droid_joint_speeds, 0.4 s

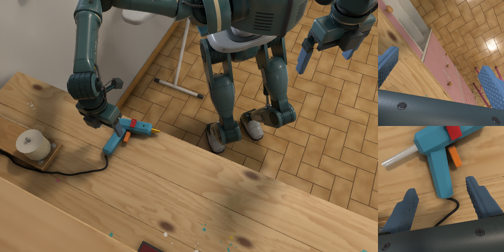R joints 46 115 -55 96 -73 83 -150, 257 -609 93, 0 1 -100, 71 70 1, 66. L joints 139 -6 -107 57 142 -100 60, 411 -70 333, 0 0 -100, 0 100 0, 110. Torso joints 329. Camera 760 -492 879, -47 12 -87, 33 94 -4

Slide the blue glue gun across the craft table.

[-0.10, -0.26, -0.11, -0.26, -0.11, -0.20, -0.10, 0.40, 0.00, 0.00, 0.00, 0.00, 0.00, 0.00, 0.00, 0.00, 0.000]
